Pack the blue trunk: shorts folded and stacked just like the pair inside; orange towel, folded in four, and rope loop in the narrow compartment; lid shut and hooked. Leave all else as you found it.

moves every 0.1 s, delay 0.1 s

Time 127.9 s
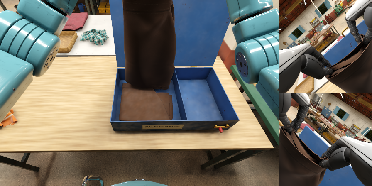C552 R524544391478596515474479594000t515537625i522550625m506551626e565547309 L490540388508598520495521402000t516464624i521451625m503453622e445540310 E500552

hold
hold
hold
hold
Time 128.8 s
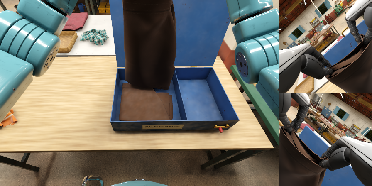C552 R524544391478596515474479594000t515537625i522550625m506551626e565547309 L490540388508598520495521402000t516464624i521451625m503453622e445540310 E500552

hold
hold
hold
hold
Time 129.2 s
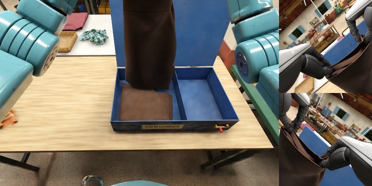C552 R524544391478596515474479594000t515537625i522550625m506551626e565547309 L490540388508598520495521402000t516464624i521451625m503453622e445540310 E500552

hold
hold
hold
R503502500 L499501500
R503505499 L499505499
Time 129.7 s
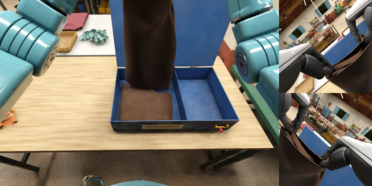C552 R524544391478596515474479594000t515537625i522550625m506551626e565547309 L490540388508598520495521402000t516464624i521451625m503453622e445540310 E500552

R503509498 L499508499
R503511497501501500500 L499510498501501500500
R503513496502502500500 L498512497
R502513494e511515496 L498513496502501500500
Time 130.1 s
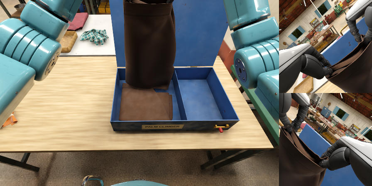C552 R525548390477596516475478594000t515537625i522550625m506551626e566550308 L490544387508597521494522403000t516464624i521451625m503453622e444543310 E500552

R502511492501501500500e513513496 L497512493502501501500
R501510489501501500500e513514495 L497510490502501501500
R499509486502501500500e511516495 L495509488501501500500
R499508484502501500500 L494509486501501500500
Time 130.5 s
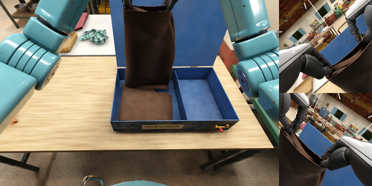C552 R524552386477596519477476594000t515537625i522550625m506551626e570556306 L490548384508597524493524403000t516464624i521451625m503453622e441550310 E500552

R499508483501501500500 L494508485502501500500e483513497
R498508483501501500500 L494508484502501500500e479508497
R498508484501501500500 L494509485501501500500e477505497
R499509484501501500500 L495509486501501500500e479504497
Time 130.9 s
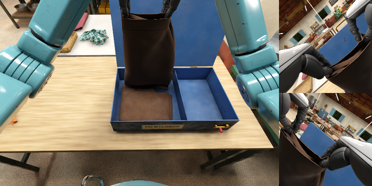C552 R523556380477595522478473594000t515537625i522550625m506551626e573563304 L488552378509596526491527404000t516464624i521451625m503453622e434556308 E500552

R499509485501501500500 L495510486501501500500e483506497
R499508486501501500500 L495510486
R499508486501501499500 L495510487501501500500
R500509485501501499500 L496509487
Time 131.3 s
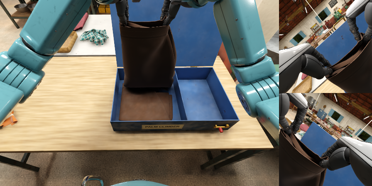C552 R522559374477594524480471594000t515537625i522550625m506551626e575569301 L487556372510596528490529405000t516464624i521451625m503453622e427559307 E500552

R500509485501501500500 L496509487
R499509485 L495510487501500501500
R499509486500501500500 L495510487501501500500
R499509486501501500500 L495510486
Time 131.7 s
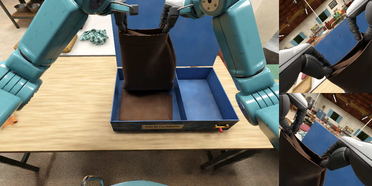C552 R521562368477594525481470593000t515538625i522550625m506551626e576574298 L486560367510595529489530405000t516464624i521451625m503453622e424563305 E500552

R499509485501501499500 L495509487501501500500
R500509485501501499500 L496509487
R500509486501501500500 L496510487
R500510486 L496510487501500500500
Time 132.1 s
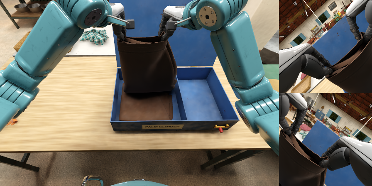C552 R519566362477593527482468593000t515538625i522550625m506551626e578579295 L485564362511595530488532406000t516464624i521451625m503453622e421568303 E500552

R499510486501501500500 L496510487501501500500
R499510486 L495511487
R500509487 L496511488501501501500
R500510487501501499500 L496511488
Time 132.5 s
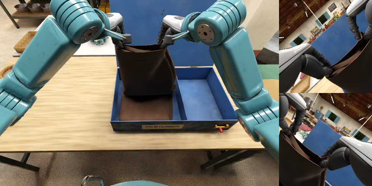C552 R519570356477593529483467593000t515538625i522550625m506551626e579583292 L484569356512594531487533406000t516464624i521451625m503453622e417572300 E500552

R500510487 L496511488
R500510487500501500500 L496511488500500500500
R500510488 L496511488
R500511488 L496512489
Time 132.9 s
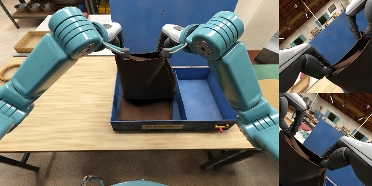C552 R518574351477593530484466593000t515538625i522550625m506551626e580587289 L483573352512594532486534407000t516464624i522451625m503453622e415576297 E500552

R500511487 L496512489
R501511488 L497512488
R500511488 L497512488500500501500
R500511488 L496512489
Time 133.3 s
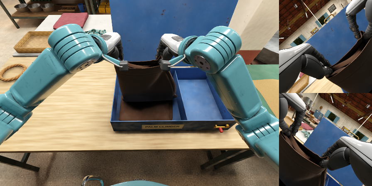C552 R517579346477593530484466593000t515538625i522550625m506551626e581591285 L482578347512594532486534407000t516464624i522451625m503453622e413580293 E500552

R500511488 L496512489e491504492
R501512488 L497512489
R501512488 L497513489
R500512488500501499500 L496513489500500500500
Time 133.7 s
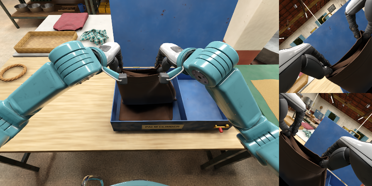C552 R516584342477593530484466593000t515538625i522550626m506551626e582594281 L481583342512594533486534407000t516464624i522451625m503453622e410582290 E500552

R500511489e500510488 L496513489
R500512489e500511487 L496513489
R501512489500500500500 L497513489
R501513489 L497513490e497510489
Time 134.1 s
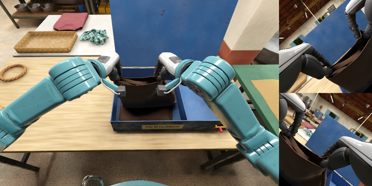C552 R516588337478593530485466593000t515538625i522550626m506551626e581598276 L481588338513594533486534407000t516464624i522451625m503453622e408586286 E500552

R501513489 L497513490500501501500e497511488
R501513489 L497513490e496509488
R501512489 L497513490e494506489
R501512489 L497513490
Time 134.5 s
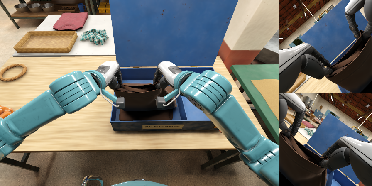C552 R515594333478593530485466593000t515538625i522550626m506551626e583601271 L480593334513594533485534407000t516464624i522451625m503453622e406590282 E500552

R501514489 L497515489
R501514490 L497514490
R501514490 L497514490
R501513490 L497514491
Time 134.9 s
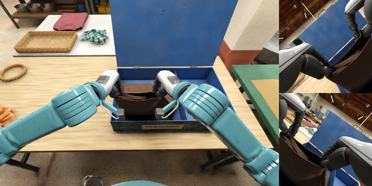C552 R515600328477593530485466593000t515538625i522550626m506551626e585604264 L480600329513594533485534407000t516464624i522451625m503453622e404593276 E500552

R501512491500501499500 L497513491
R502511492 L497512492
R502509494 L497509494
R502506496 L498506497
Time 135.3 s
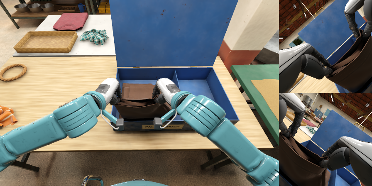C552 R515604325478593531486466593000t515538625i522550626m506551626e585605260 L479604326513594533485534407000t516464624i522451625m503453622e403595273 E500552

R502503498 L498503499
hold
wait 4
R502499499499500500500 L498499499499500501500
R502497499498500500500 L498497499498500501500
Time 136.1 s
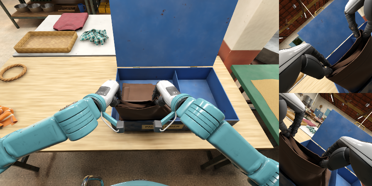C552 R514605324478593531486466593000t515538625i522550626m506551626e585606259 L479605325513594533485534407000t516464624i522451625m503453622e402595272 E500552

R502494498497500499500 L497494499496500501500
R501492497496501498500 L497492498495500501500
R501490497494501498500 L498490498495500501500
R501489496493501499500 L498489497494501502500
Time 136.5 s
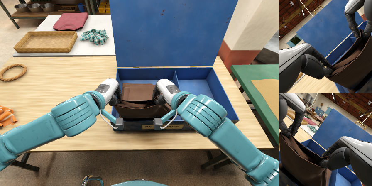C552 R514603323479594527486470594000t515538625i522550626m506551626e584605261 L479603324512595528484530406000t516464624i522451625m503453622e403594274 E500552

R502488497494500499500 L498488498493501502500
R502488497494500499500 L498488498493500502500
R502487497493501498500 L498488498494500502500
R501487497493501498500 L498488499494501502500e504490514
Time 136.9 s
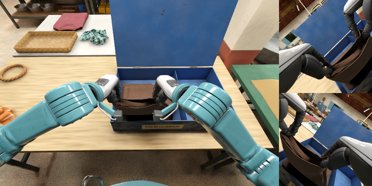C552 R514598322480596519486478597000t515538625i522550625m506551626e579604267 L479598323511597519483521404000t516464624i522451625m503453622e406592279 E500552

R501488498494501498500 L497488499494501501500
R502488498496500499500 L497488499495501501500
R502487498496500499500 L498488499496500502500
R502487498496501499500e494491516 L498488499496500502500
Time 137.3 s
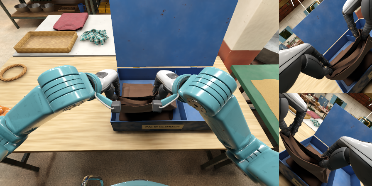C552 R514593321481598511487486598000t515538625i522550625m506551626e574602273 L479593322510599512481514403000t516464624i522451625m503453622e409589283 E500552

R501487499496501499500e502485521 L498489500496500501500e503491511
R501487499496500499500e510479524 L498489500497501501500e500488511
R502488499497500499500e515475524 L498489501497501501500e499486511
R502490499497501499500e516475521 L498491500497500501500e499487510
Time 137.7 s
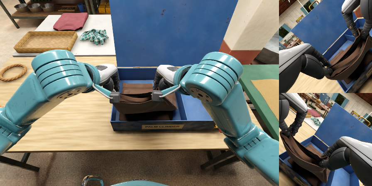C552 R514588320482598506488491599000t515538625i522550625m506551626e574596281 L479589322509599507481509402000t516464624i522451625m503453622e411586288 E500552

R502493499497501499500e511480515 L498494500497500501500e497488508
R502495500e506487509 L498496500e496489506
R502497499e503494505 L498497501499500501500
Re502497502 L498499500
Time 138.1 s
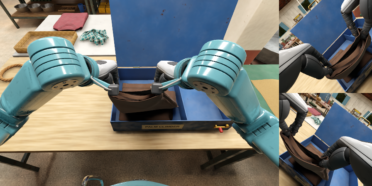C552 R514585320482598504488494599000t515538625i522550625m506551626e579588288 L479586322509600504480506402000t516464624i522451625m503453622e410581291 E500552

hold
hold
R502500500
hold
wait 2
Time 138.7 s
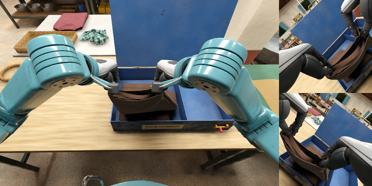C552 R514585320482598504488494599000t515538625i522550625m506551626e579588288 L479585322508600503480505402000t516464624i522451625m503453622e410580292 E500552

hold
L498502500
R502506500e501505501 L498507500e502510499
R502514500499500499500e502513503 L498514500e505521499
R502522500e504518504 L498522501e506530499
R502527500e507520503 L498527501e505533497
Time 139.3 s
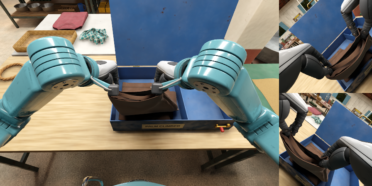C552 R514585319482598503488495599000t515538625i522550625m506551626e579587288 L479586321508600503480505402000t516464624i522451625m503453622e411581291 E500552

R502526500e508519503 L498527500e503530499
R502522500e506517505 L498523500e500523503
R502520500e505516507 L498520500e498518506
R502521499e506516507 L498521500e496517506
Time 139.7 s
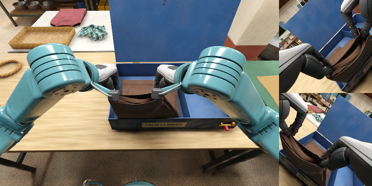C552 R514587317482598503488495599000t515538625i522550625m506551626e581586287 L479587319508600503480505402000t516464624i522451625m503453622e413584288 E500552

R502520499e506516507 L498521500e495516507
R502519499e505515508 L498519499e495514508
R502514499e502513511 L498514499e498513511
Re501507509 Le500507509
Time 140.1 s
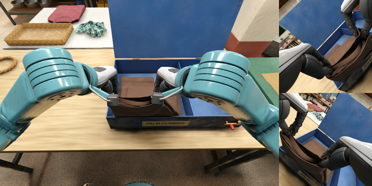C552 R514586314482598503488495599000t515538625i522550625m506551626e583584287 L479587316508600504480505402000t516464624i522451625m503453622e411583288 E500552

hold
hold
hold
hold
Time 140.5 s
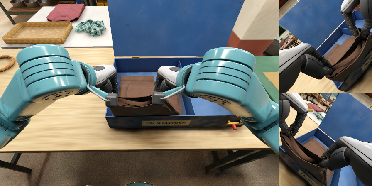C552 R514584313482598503488495599000t515538625i522550625m506551626e583583289 L479585315508600504480505402000t516464624i522451625m503453622e411582290 E500552

hold
hold
R502502502e506497500 L498502502
R502503505e510494501 L498503505e493494501
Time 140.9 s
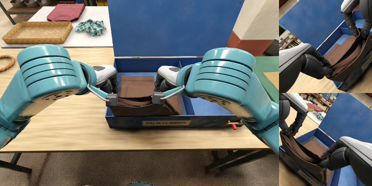C552 R514584313482598503488495599000t515538625i522550625m506551626e583583289 L479585315508600504480505402000t516464624i522451625m503453622e411582290 E500552

R503505509500500500500e514491501 L498504509500499501500e490491502
R503506512500499500500e516489501 L497505512e490491502
R503507516e516487501 L497506515e489490502
R503508518e513491500 L497506517500499501500e489488502
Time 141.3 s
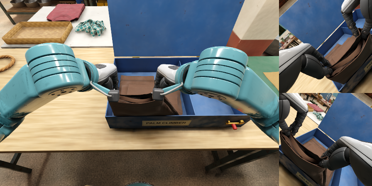C552 R514586317482598503488495599000t515538625i522550625m506551626e587580289 L479587319508600504481505402000t516464624i522451625m503453622e409579290 E500552

R503507519500499500500 L497506518e492490502
R503506519 L497505518499499501500e496495501
R503504519499499499500 L497504518499499501500e499497501
R503503520498500499500 L498503519499499500500e500497502
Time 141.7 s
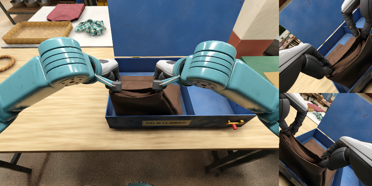C552 R514589325482598503486495599000t515538625i522550625m506551626e590577289 L479589326507600503482505402000t516464624i522451625m503453622e406576291 E500552

R503502520 L497503520499499501500e501496502
R503502520498500499500 L497502520498499501500
R503501520 L497501520
R503502521498500499500 L497502521498500501500i495529483
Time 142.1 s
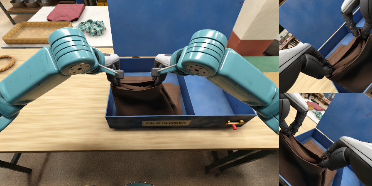C552 R514589333482598500486497599000t515538625i522550625m506551626e589576291 L479590334507600501483502401000t516464624i522451625m503453622e407575293 E500552

R503502521 L497502521
R503502521498500499500 L498501521498499501500
R502502520 L497502520498499501500
R503502520498500499500 L497503520498500501500
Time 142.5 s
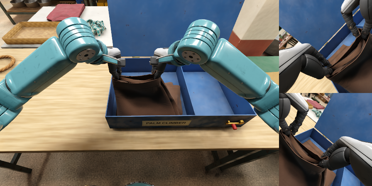C552 R514590342483598498486500599000t515538625i522550625m506551626e588575293 L479590343507600499483500401000t517464624i522451625m503453622e409574295 E500552

R503504520497500499500 L497504521498500501500
R503504521497500499500 L498504521497500501500
R503505521497500499500 L497505521497499501500
R503505520497500499500e491499504 L497505520497499501500
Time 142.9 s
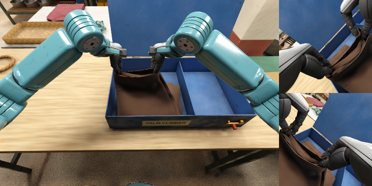C552 R514591350483598494486504599000t515538625i522550625m506551626e585573295 L479592351506600495483496402000t517464624i522451625m503453622e412572297 E500552

R502506518497500499500 L497505518497500501500
R503505516497500499500 L497505516498500501500
R503504512 L497504513498500501500
R503503508 L497503509
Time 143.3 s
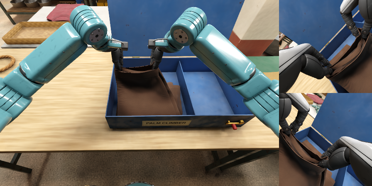C552 R514593357484598490485508599000t515538625i522550625m506551626e581572297 L479594358505599491483492402000t517464624i522451625m503453622e416570299 E500552

R503502504
R503500502
L497500501
R503500501499500500500
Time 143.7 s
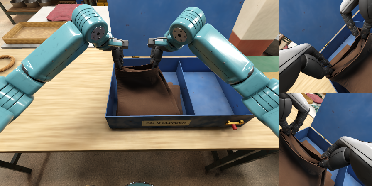C552 R514594358484598490485508599000t515538625i522550625m506551626e580572297 L479594359505599490483491402000t517464624i522451625m503453622e417570299 E500552

R503501500
hold
hold
R503503501e499505500 L497503501
R503511501e495518500 L497511501e503517500
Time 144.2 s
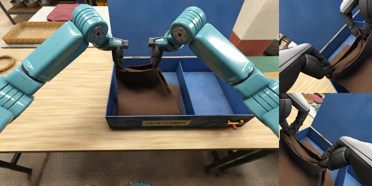C552 R514594358483598489485508599000t515538625i522550625m506551626e580572297 L479594359505599490483491402000t517464624i522451625m503453622e417570299 E500552

R503520501499500499500e493531500 L497520501e507532500
R503526501e492537500 L497526501e508539500
R503527501e493538500 L498527501e508539500
R503525500e493536500 L497525500e507537500
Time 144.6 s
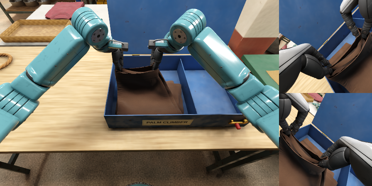C552 R514595356483598488485509598000t515538625i522550625m506551626e577577295 L479595357505599490483491402000t517464624i522451625m503453622e420575297 E500552

R503519499e493532502 L497519499e508533502
R503510499e493525502 L497510499e508525503
R503502499e495513501 Le506513501
hold
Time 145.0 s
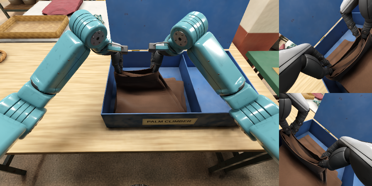C552 R514594353483598488485509598000t515538625i522550625m506551626e573581292 L479594354505599490483491402000t517464624i522451625m503453622e423580294 E500552

L497499500
hold
hold
hold
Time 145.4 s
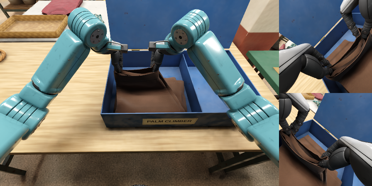C552 R514593353483598489485509598000t515538625i522550625m506551626e572582292 L479593354505599490483491402000t517464624i522451625m503453622e424580294 E500552

hold
R503502502 L498502502
R503504505 L498504504
R503506507 L498506507499499502500
R503507509499500499500 L497507509
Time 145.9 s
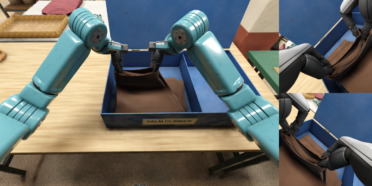C552 R514594353484598489485509598000t515538625i522550625m506551626e572582292 L479594354505599490483491402000t517464624i522451625m503453622e424580294 E500552

R503509511 L498509511499499502500
R503510513499500499500 L498510512499499503500
R504511514498500499500 L497510513499499503500
R503511514 L497511513499499503500
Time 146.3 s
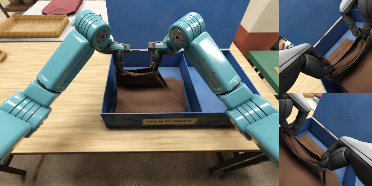C552 R514597358484598487485510598000t515538625i522550625m506551626e571581293 L479597358503599489485489402000t517464624i522451625m503453622e426579295 E500552

R503511513499500499500 L497512513499499503500
R504511513499500499500 L497511513499499503500
R504511513 L498511513499498502500
R504511513499500499500 L497511513499498502500
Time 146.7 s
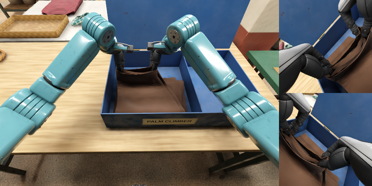C552 R514602363484598485485512598000t515538625i522550625m506551626e569580294 L479602363500599487486487402000t517463624i522451625m503453622e429578297 E500552

R504512512 L497512513
R504512512 L497512512500499502500
R504512512 L497512512501499502500
R504512512501501499500 L496512512502499501500
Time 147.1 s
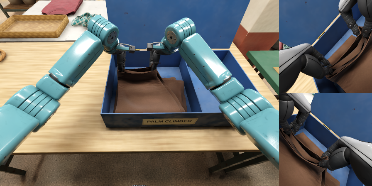C552 R515606368485598484485513598000t515538625i522550625m506551626e566578295 L480606368499599486488486402000t517463624i522451625m503453622e432576298 E500552

R504512512502500499500 L496512512502498500500
R504512512 L496512512
R504511511501500499500 L496511511501498501500
R504510510 L496510510
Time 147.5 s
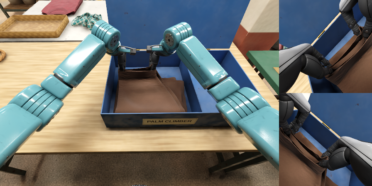C552 R515611373485598486485512598000t515538625i522550625m506551626e563577296 L480611374499599488490488401000t517463624i522451625m503453622e435576298 E500552

R504508507501501499500 L496508508501499501500
R504506505 L496506506
R504504503
hold
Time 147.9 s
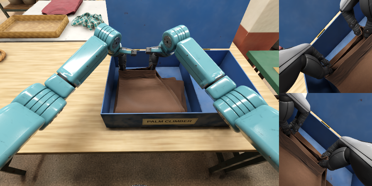C552 R515614376485598487485511598000t515538625i522550625m506551626e562577296 L480614376499599489491489401000t517463624i522451625m503453622e437575299 E500552

hold
hold
R504502501 L496502501
R504503502 L496503502501500501500
R504504503501500500500 L496504503
